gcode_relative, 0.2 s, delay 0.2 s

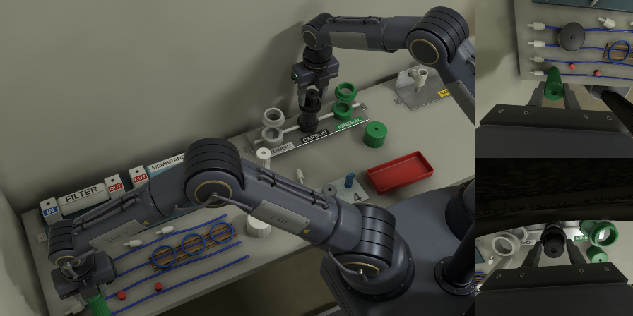R 549 29 129, -1 0 -100, 0 -100 0, 50. L 258 708 112, 0 0 -100, 0 -100 0, 35. Base. Camera -337 638 1281, 55 -24 -80, -41 -91 0

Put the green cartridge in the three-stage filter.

T1 G91 G1 X-25.3 Y-25.5 Z27.8 A-0.1 B0.1 C2.3 S79.6
T2 G91 G1 X3.2 Y-10.6 Z45.6 A0.0 B0.0 C0.0 S25.5
